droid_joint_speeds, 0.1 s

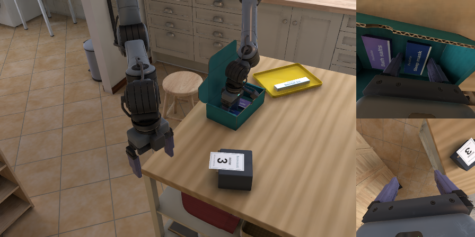R joints 10 7 28 88 5 -101 -34, 439 -481 272, 0 0 -100, 0 100 0, 94. L joints 7 11 -57 64 -34 -57 -85, 234 43 19, -11 -2 -99, 17 -99 0, 66. Torso joints 786. Base. Camera 952 -778 904, -61 46 -64, 65 76 -7

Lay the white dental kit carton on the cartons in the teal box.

[0.00, 0.00, 0.00, 0.00, 0.00, 0.00, 0.00, 0.00, -0.10, 0.10, 0.15, 0.38, -0.24, -0.25, 0.15, 0.30, 0.000, 0.000, 0.000, 0.00]
